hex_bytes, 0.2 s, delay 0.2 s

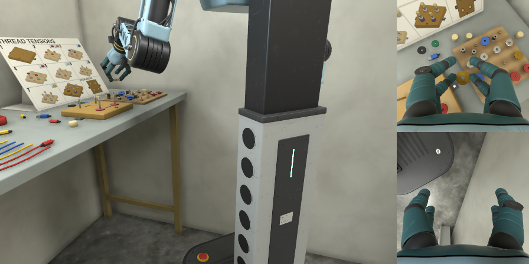R 356 548 1037, -8 98 20, 1 -20 98, 112, tips 19 -66 131, 19 66 131, -19 66 131, -19 -66 131. L -339 118 1096, -42 76 49, 75 -1 66, 22, tips 19 19 131, 19 -19 131, -19 -20 131, -19 20 132. Base. Camera 1076, 0 31 95, 100 1 0

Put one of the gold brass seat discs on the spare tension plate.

80080080080080080000080080080080080080080080080080080080070E5897827C2806858CBD800800800800800800800800800800800800800800800
